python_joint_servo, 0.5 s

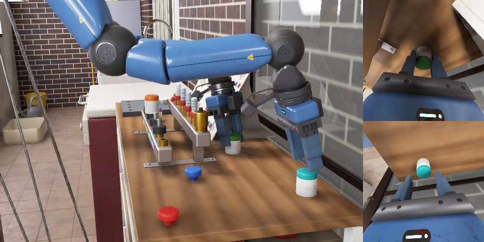R joints 19 27 69 5 -82 -18, 630 -382 976, 26 0 -97, 1 100 0, 58. L joints -29 29 58 8 -75 -32, 567 -92 933, 13 -23 -97, 87 50 0, 39. Torso joints 834. Base. Camera 245 -1114 1261, 17 95 -25, 98 -19 -2
right.servo_j([0.327, 0.476, 1.209, 0.086, -1.435, -0.319])
right.gripper.move(0.058)
left.servo_j([-0.511, 0.510, 1.016, 0.140, -1.303, -0.558])
left.gripper.move(0.039)
torso.move(0.834)
base.move(0.000, 0.000, 0.000)

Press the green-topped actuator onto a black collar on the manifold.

right.servo_j([0.327, 0.475, 1.212, 0.086, -1.437, -0.318])
left.servo_j([-0.506, 0.472, 1.192, 0.132, -1.445, -0.529])
left.gripper.move(0.001)
